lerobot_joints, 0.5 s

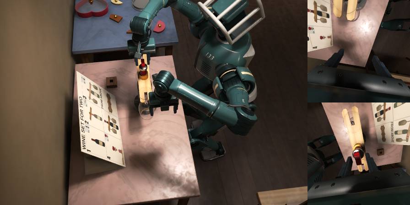R joints 135 -4 -106 57 -43 100 -26, 434 54 354, 0 0 -100, 100 -8 0, 40. L joints 150 54 -125 102 -54 100 -55, 391 290 299, -1 -1 -100, -100 9 1, 86. Torso joints 266. Base. Camera 537 874 1291, -10 -54 -84, -98 20 -1
{"right_j1.pos": 135.0, "right_j2.pos": -3.8, "right_j3.pos": -106.2, "right_j4.pos": 57.4, "right_j5.pos": -42.5, "right_j6.pos": 100.3, "right_j7.pos": -26.4, "right_grip.pos": 36, "left_j1.pos": 150.0, "left_j2.pos": 53.6, "left_j3.pos": -125.5, "left_j4.pos": 101.7, "left_j5.pos": -54.5, "left_j6.pos": 99.8, "left_j7.pos": -54.6, "left_grip.pos": 78, "t1.pos": 265.9, "forward.pos": 0.0, "left.pos": 0.0, "turn_left.pos": 0.0}

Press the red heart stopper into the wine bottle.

{"right_j1.pos": 137.6, "right_j2.pos": 2.2, "right_j3.pos": -104.8, "right_j4.pos": 57.1, "right_j5.pos": -43.3, "right_j6.pos": 106.4, "right_j7.pos": -30.0, "right_grip.pos": 36, "left_j1.pos": 150.0, "left_j2.pos": 53.6, "left_j3.pos": -125.5, "left_j4.pos": 101.7, "left_j5.pos": -54.5, "left_j6.pos": 99.8, "left_j7.pos": -54.6, "left_grip.pos": 78, "t1.pos": 265.9, "forward.pos": 0.0, "left.pos": 0.0, "turn_left.pos": 0.0}
